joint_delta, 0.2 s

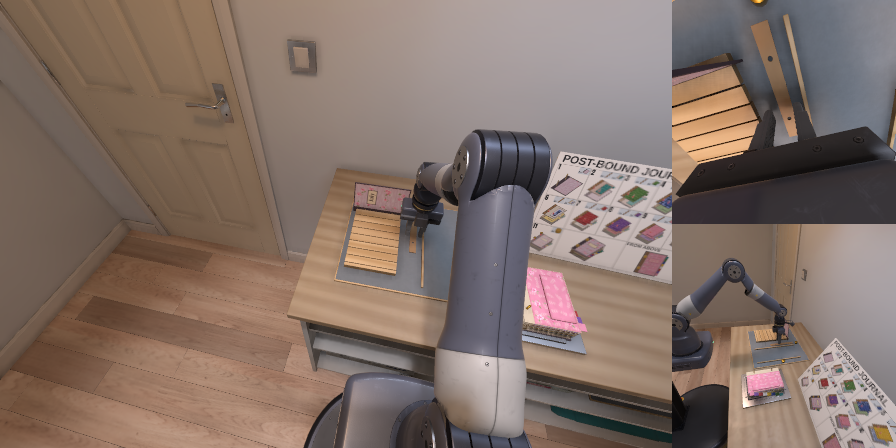R joints -6 57 70 0 52 5, 598 55 39, 1 0 -100, 2 -100 0, 28. Torso joints 511. Base. Camera 16 171 731, 62 14 -77, 22 -97 0

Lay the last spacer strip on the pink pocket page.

R500514499495487503500 B500500500
